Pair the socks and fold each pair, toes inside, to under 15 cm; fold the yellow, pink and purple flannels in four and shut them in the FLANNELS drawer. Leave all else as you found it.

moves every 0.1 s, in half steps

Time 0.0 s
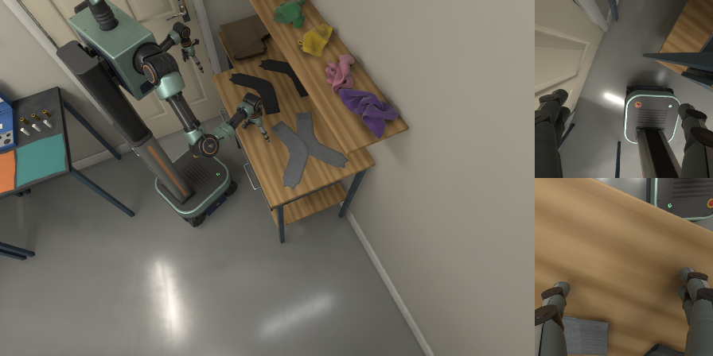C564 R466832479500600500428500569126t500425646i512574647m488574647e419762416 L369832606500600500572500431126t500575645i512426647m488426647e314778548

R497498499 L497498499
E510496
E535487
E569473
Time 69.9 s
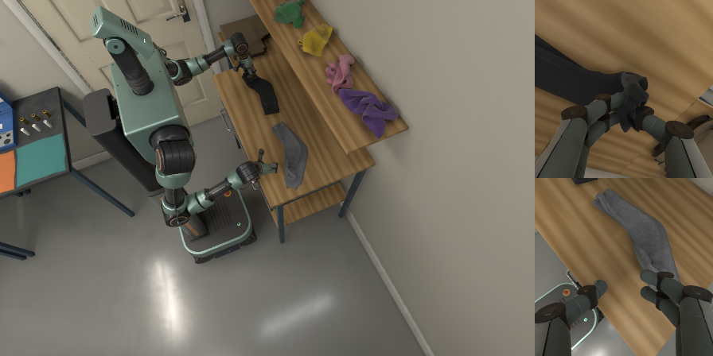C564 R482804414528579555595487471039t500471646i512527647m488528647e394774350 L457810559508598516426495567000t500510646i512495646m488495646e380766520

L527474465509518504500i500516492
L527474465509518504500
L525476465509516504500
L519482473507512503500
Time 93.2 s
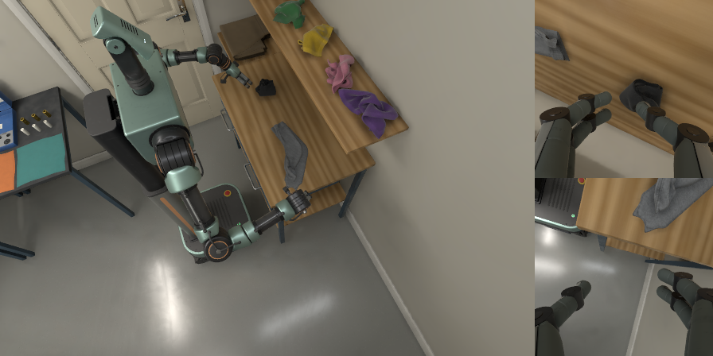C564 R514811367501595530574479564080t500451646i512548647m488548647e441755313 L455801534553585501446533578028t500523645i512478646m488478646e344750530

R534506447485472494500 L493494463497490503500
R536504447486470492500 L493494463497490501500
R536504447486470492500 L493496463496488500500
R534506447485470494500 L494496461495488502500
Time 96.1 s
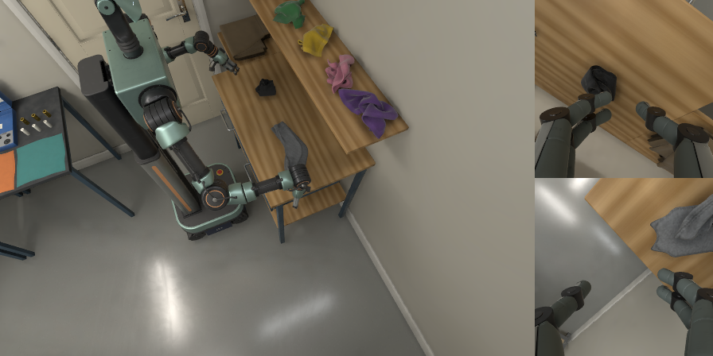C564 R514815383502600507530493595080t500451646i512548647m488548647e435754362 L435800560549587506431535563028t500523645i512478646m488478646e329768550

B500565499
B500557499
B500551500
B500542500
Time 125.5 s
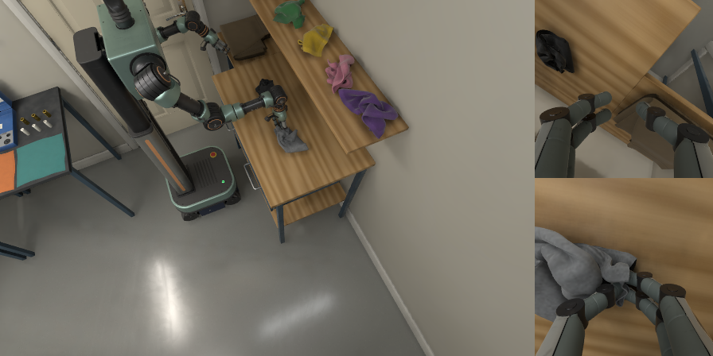C564 R497832486502600498442503581000t500492645i512505647m488504647e422769458 L422800593550587505431535564028t500523645i512478646m488478646e316768584

R505468487505500498500
R506466485507500498500
R508468484507500498500
R512472479510500497500
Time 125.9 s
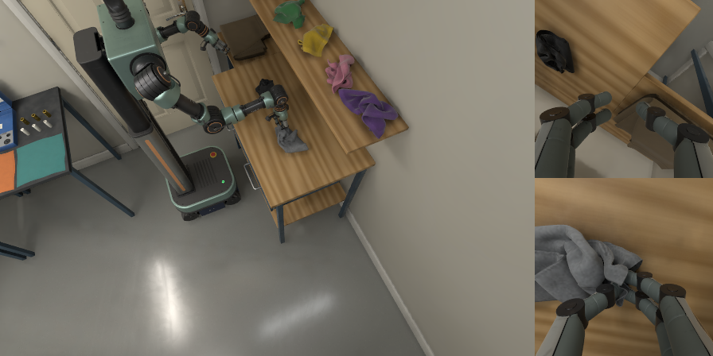C564 R499825484504600503442500582000t500492645i512505647m488504647e422770454 L422799593550587505431535564028t500523645i512478646m488478646e316767584

R514474475510500497500
R514474475510500495500
R513474477510500495500
R514474475511500498500
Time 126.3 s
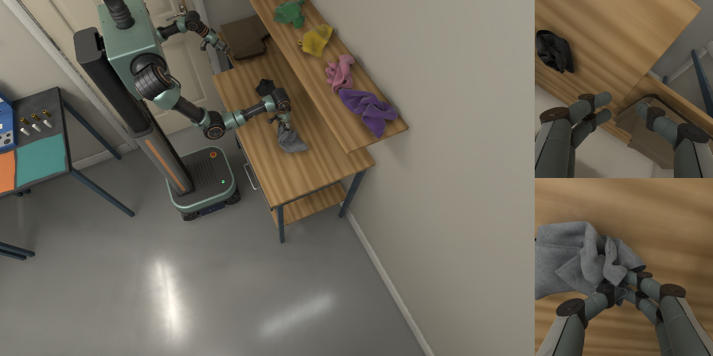C564 R502820479506599510442495581000t500492645i512505647m488504647e424770447 L422799593550587505431535564028t500523645i512478646m488478646e316767584

R515476473513500499500
R517480472515500499500
R518484470514500501500
R518482470514498501500
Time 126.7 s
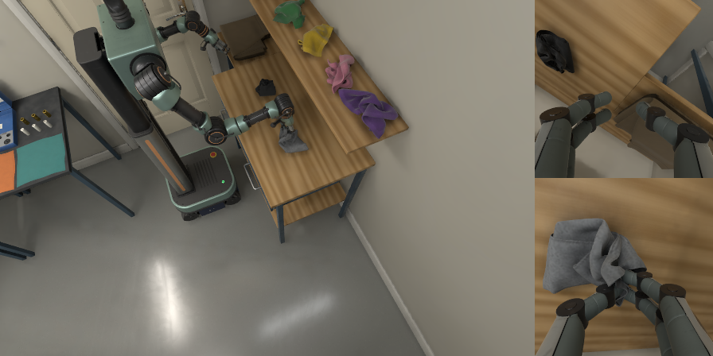C564 R506816473506598520442487580000t500493645i512505647m488504647e427768438 L422799593550587505431535564028t500523645i512478646m488478646e316767584

R517482472516498502500
R515484473514500501500
R509488482511500500500
hold
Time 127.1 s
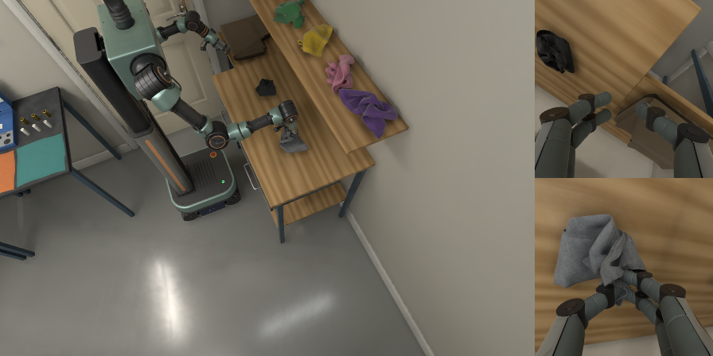C564 R509814469505595529442479578000t500493645i512505647m488504647e430766431 L422799593550587505431535564028t500523645i512478646m488478646e316767584

hold
hold
hold
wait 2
R499500497
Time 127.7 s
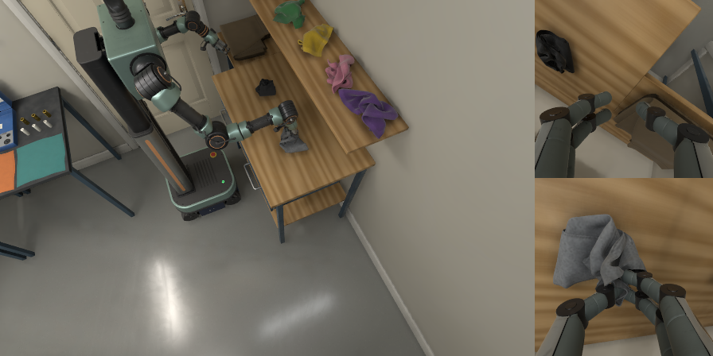C564 R509814469505596529441479578000t500493645i512505647m488504647e430766431 L422799593550587505431535564028t500523645i512478646m488478646e316767584

R506502490507500498500
R515502478515500499500
R520502471522500500500
R520504471522500500500
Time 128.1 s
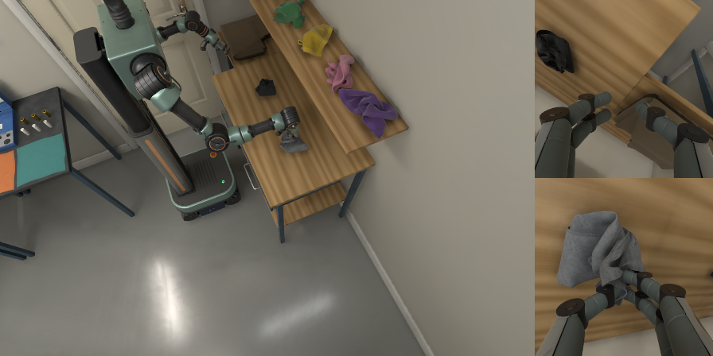C564 R512814466505593538441472576000t500493645i512505647m488504647e431764426 L422800593550587505431535564028t500523645i512478646m488478646e316767584

R520504471522500498500
R519504473522500498500
R519510473523500496500
R520516471526500495500t500522488
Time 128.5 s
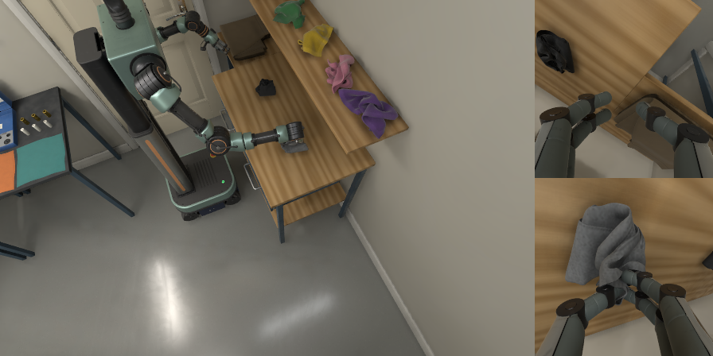C564 R516816461506585552441461571000t500493645i512505647m488503647e434760420 L422799593550587505431535564028t500523645i512478646m488478646e316767584

R521520469528500494500
R520520471526502493500
R516520476520502493500
R511518483513502494500
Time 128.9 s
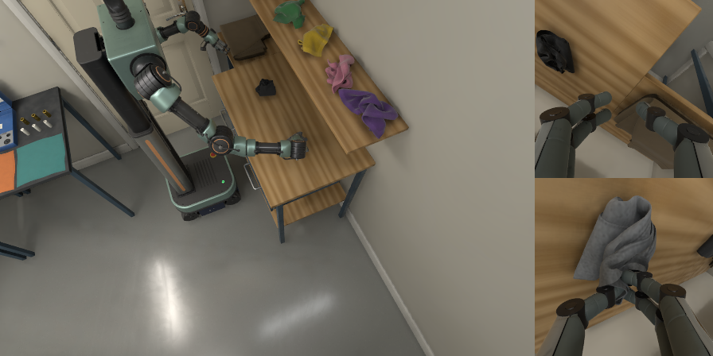C564 R521821455510574567439451563000t500493645i512505647m488503647e438756419 L422799593550587505431535564028t500523645i512478646m488478646e316767584

R508518486508502495500
R506514490507502494500
R502508494
hold
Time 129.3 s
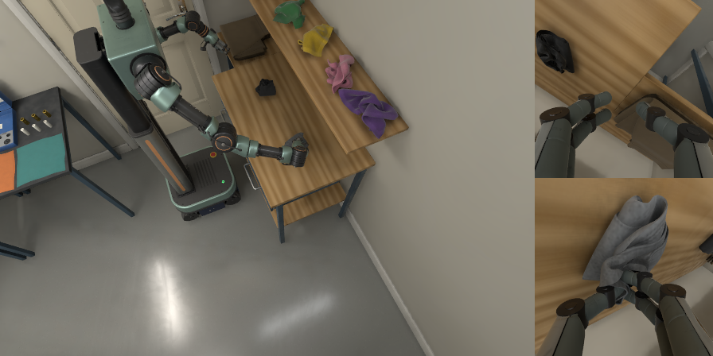C564 R523824453513570571438450561000t500493645i512505647m488503647e441754420 L422799593550587505431535564028t500523645i512478646m488478646e316767584

R498498499500500500500
hold
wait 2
Ri500483491
Rt500513492i500491494m500490493
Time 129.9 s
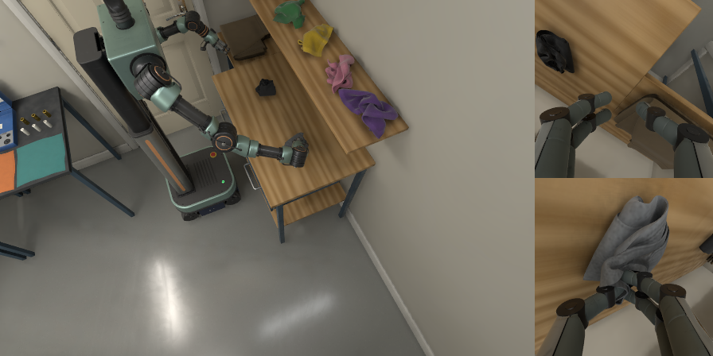C564 R523824453513570571438450561000t500493645i512505647m488503647e441753420 L422799593550587505431535564028t500523645i512478646m488478646e316767584

Rt500497498i500505498m500506498
Rt500485501i500515500m500516500
Rt500483502i500517501m500519501
Rt500486502m500515501
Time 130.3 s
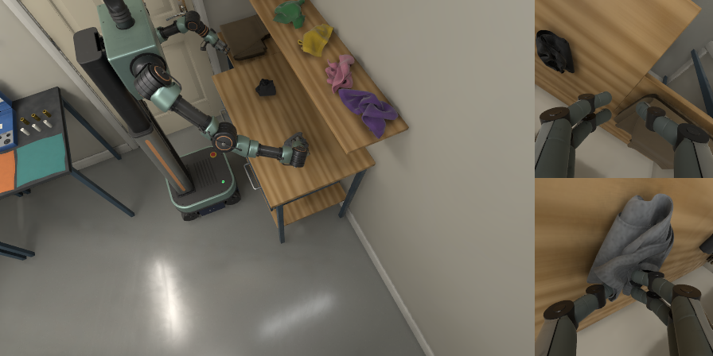C564 R523824453513570571438450561023t500479646i512519647m488519647e441753420 L422799593550587505431535564028t500523645i512478646m488478646e316767584

Rt500495500i500506500m500507500
Ri500501500m500502500
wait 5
R498498499
R502500488499500497500
R509504478498502495500
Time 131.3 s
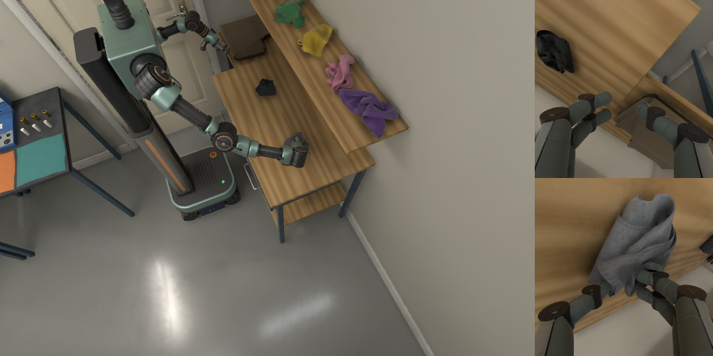C564 R523824452513570570438450561029t500477645i512522647m488523647e442753420 L422799593550587505431535564028t500523645i512478646m488478646e316767584

R511504472497504492500
R510504474496504494500
R508500475496502494500
R504494478496502494500
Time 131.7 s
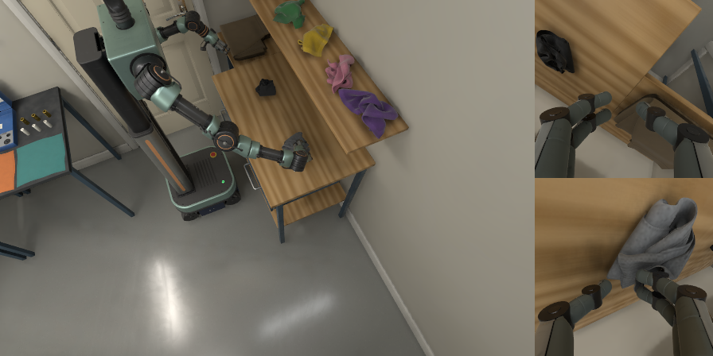C564 R526825446518571568437455563029t500477645i512522647m488523647e444751419 L422799593550587505431535564028t500523645i512478646m488478646e316767584

R502494479494502493500
R504494480494504493500
R504494480496504494500
R502492479495504496500
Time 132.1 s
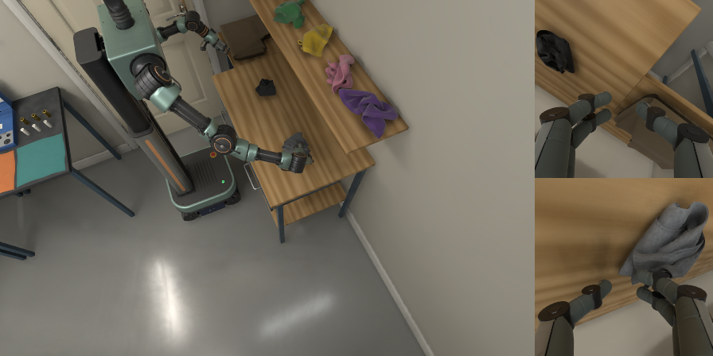C564 R527825442523572565437460566029t500477645i512522647m488523647e441752416 L422799593550587505431535564028t500523645i512478646m488478646e316767584

R492480477493506497500
R479466477492508499500
R469456475491510501500
R463448473490512503500
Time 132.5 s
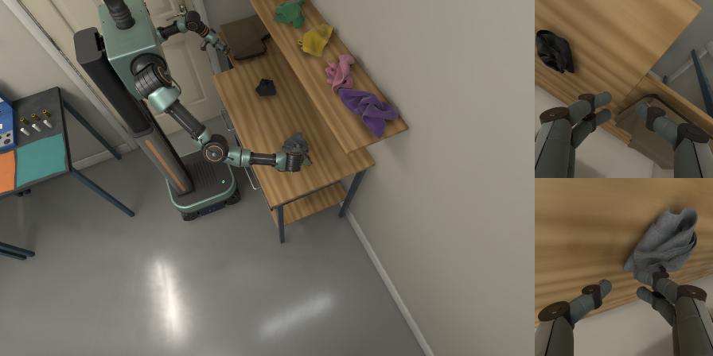C564 R524819437527576559441465572029t500477645i512522647m488523647e431756406 L422799593550587505431535564028t500523645i512478646m488478646e316767584

R460442470489514502500
R458438469489516502500
R461442472489514502500
R474462484493508502500
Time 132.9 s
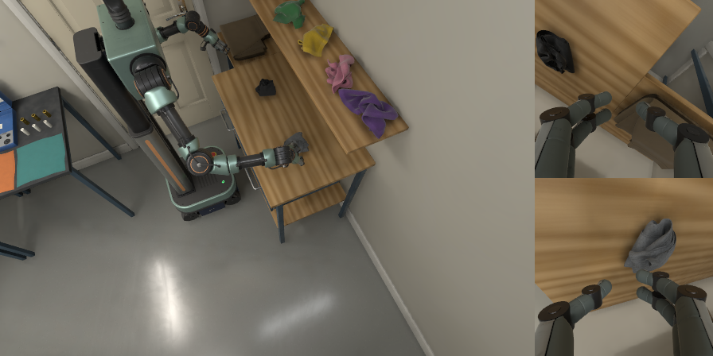C564 R516807430531582549450471581029t500477645i512522647m488523647e419750390 L422799593550587505431535564028t500523645i512478646m488478646e316767584

R489484496
hold
hold
hold
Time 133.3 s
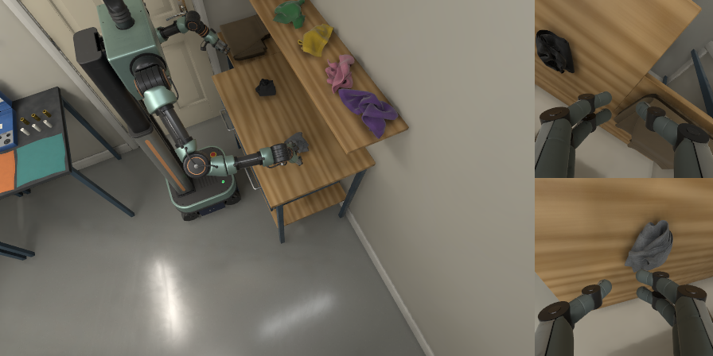C564 R515806429532582548451471582029t500477645i512522647m488523647e419748387 L423800593549587505431535564028t500523645i512478646m488478646e316768584

hold
hold
R496496500
hold
